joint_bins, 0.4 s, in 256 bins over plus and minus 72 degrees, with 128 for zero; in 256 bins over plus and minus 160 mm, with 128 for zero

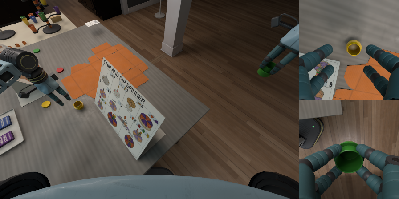R joints 84 72 -62 93 89 -113 75, 456 -420 359, 0 0 -100, 57 -82 0, 19, tips 19 -17 130, 19 18 131, -19 18 131, -19 -18 130. L joints 41 71 -45 96 76 -90 -106, 455 420 164, 0 0 -100, 57 82 0, 48, tips 19 32 131, 19 -32 131, -19 -32 131, -19 32 131. Torso joints 742. Base. Head 0 57. Camera 123 0 659, 54 0 -84, 0 -100 0

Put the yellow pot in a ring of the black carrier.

128 128 128 128 128 128 128 9 128 128 128 128 128 128 128 128 128 128 128 128 128 123 126 122 124 130 127 109 128 128 128 128 128 128 128 128 128 128 128 128 128 128 128 128 128 128
